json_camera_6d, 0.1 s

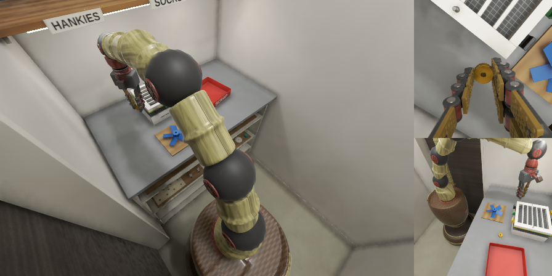R -331 -155 810, -1 59 81, 99 13 -8, 25. Base. Camera 1512, 0 -60 -80
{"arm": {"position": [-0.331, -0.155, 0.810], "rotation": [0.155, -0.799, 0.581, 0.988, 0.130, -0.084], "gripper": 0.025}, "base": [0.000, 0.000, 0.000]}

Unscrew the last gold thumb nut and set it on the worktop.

{"arm": {"position": [-0.322, -0.097, 0.804], "rotation": [0.429, -0.726, 0.538, 0.903, 0.348, -0.251], "gripper": 0.016}, "base": [0.000, 0.000, 0.000]}
